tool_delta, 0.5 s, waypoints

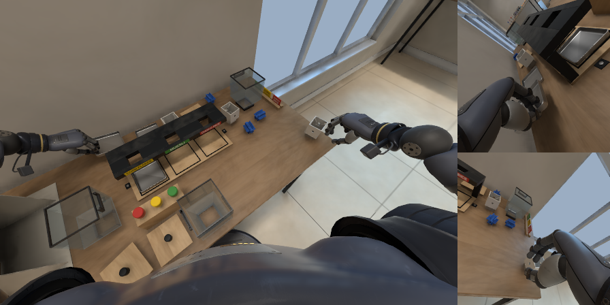R 349 454 343, -8 97 24, -31 -26 91, 16, tips 15 31 124, 24 63 125, 7 62 125, -10 40 66, -22 39 59. L -542 576 361, 6 97 23, -86 16 -48, 0, tips 17 -42 123, 25 -54 125, 7 -53 126, -10 -40 61, -21 -39 55. Base. Camera 1406, 0 85 52, 100 0 0

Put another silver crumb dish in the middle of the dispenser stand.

R500500500500500500501t500500500i500500500m500500500r500500500l500501500 L482482398500500500500t504468481i494519490m498519488r500499496l500499497 B500500500
